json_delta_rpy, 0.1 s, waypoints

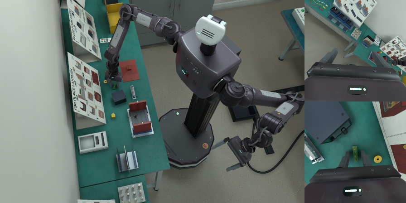R 363 -435 18, 12 12 -98, 69 -72 0, 36. L 290 415 471, 66 -25 -70, 2 -93 36, 110. Base. Camera 780 498 1748, -28 -35 -89, -80 60 2

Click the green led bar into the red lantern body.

{"right": {"position": {"x": -0.7, "y": -0.2, "z": -0.6}, "rotation": {"roll": -0.5, "pitch": -0.3, "yaw": -0.4}, "grip": 0.00}, "left": {"position": {"x": 0.3, "y": -0.1, "z": 0.0}, "rotation": {"roll": 0.0, "pitch": -0.1, "yaw": 0.0}}, "base": {"forward": 0.3, "left": 0.4, "turn_left": 0.0}}
